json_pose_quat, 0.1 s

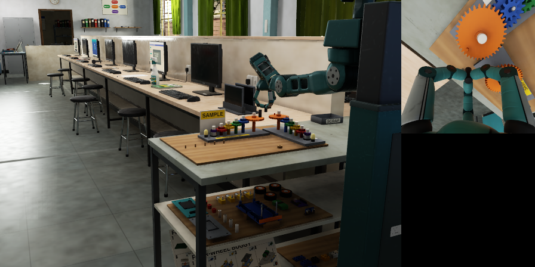R 697 -88 891, 3 -2 -100, -34 94 -3, 10, tips 0 -12 135, 12 7 136, -12 7 136. Base. Camera -960 968 1241, 89 -38 -24, -40 -92 0
{"arm": {"position": [0.697, -0.088, 0.891], "rotation": [0.014, -0.173, 0.985, -0.010], "gripper": 0.010, "thumb": [0.000, -0.012, 0.135], "index": [0.012, 0.007, 0.136], "middle": [-0.012, 0.007, 0.136]}, "base": [0.000, 0.000, 0.000]}

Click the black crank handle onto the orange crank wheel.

{"arm": {"position": [0.678, -0.115, 0.897], "rotation": [0.004, -0.019, 1.000, -0.016], "gripper": 0.000, "thumb": [0.000, -0.003, 0.128], "index": [-0.002, -0.001, 0.124], "middle": [0.003, -0.001, 0.124]}}
